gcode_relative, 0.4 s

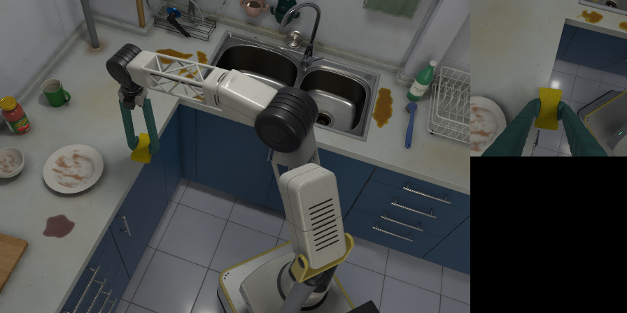R 681 409 931, 1 -2 -100, -61 -79 1, 47. Camera -282 599 2258, 48 -30 -82, -43 -90 7

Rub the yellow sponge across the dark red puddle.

G91 G1 X-26.5 Y90.7 Z0.9 A0.3 B-0.1 C-4.2 S44.4
